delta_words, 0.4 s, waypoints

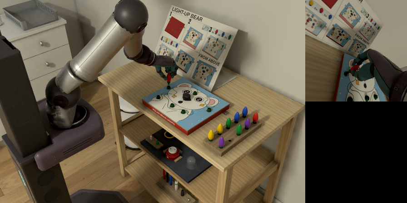R 34 781 1218, 21 97 7, 88 -22 42, 12, tips 15 33 124, 24 59 125, 6 61 125, -10 43 56, -22 42 51. Base. Camera 876, -3 60 80, 100 5 0

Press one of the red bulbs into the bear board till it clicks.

R left 1 down 6 tipaway 1 tipright 2 close 11t503524491i497487495m500490496r500500500l501499501 B500500500
